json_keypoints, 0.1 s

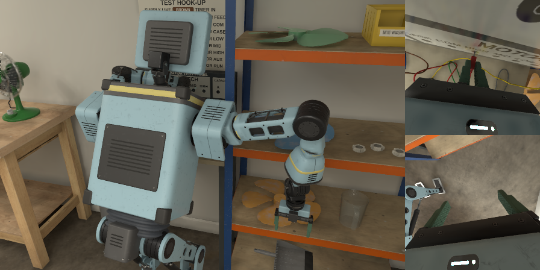R 103 -545 713, 0 -1 -100, 0 -100 1, 110. L 604 98 939, 46 4 -89, 9 -100 0, 11. Base. Camera -915 -597 1611, 83 34 -44, 37 -93 -3
{"right": {"points": [103.8, -543.9, 833.0, 103.1, -480.3, 712.3, 103.7, -610.3, 713.7]}, "left": {"points": [549.4, 92.9, 1045.8, 605.8, 82.7, 939.2, 603.0, 113.3, 939.3]}, "base": [0.0, 0.0, 0.000]}

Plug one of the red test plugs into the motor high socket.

{"right": {"points": [104.0, -544.0, 833.0, 103.2, -480.4, 712.3, 103.8, -610.4, 713.7]}, "left": {"points": [555.1, 93.0, 1046.5, 611.5, 88.1, 940.2, 609.7, 108.0, 940.2]}, "base": [0.1, 0.0, 0.000]}
